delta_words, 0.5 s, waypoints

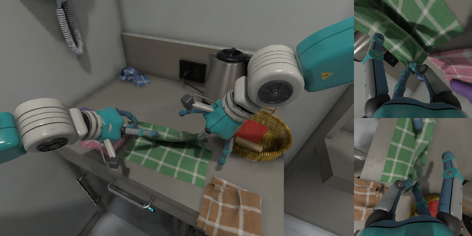R 60 308 280, -37 89 26, 70 8 71, 0, tips 0 -4 124, 76 0 122, 0 4 127, -75 0 122. L -125 325 338, 40 63 66, -25 77 -58, 0, tips 0 -1 123, 76 0 122, 0 -9 126, -83 0 119. Base. Head 13 41. Camera 533, 0 66 75, 100 0 0

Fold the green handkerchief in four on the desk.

R down 1 near 2 tipaway 7 ccw 8 tipright 12t500521486i500500500m500466477r500500500 L right 2 up 4 away 5 tipnear 2 tipleft 1t500486490i500500500m500527482r498500499 B500500500 E501500
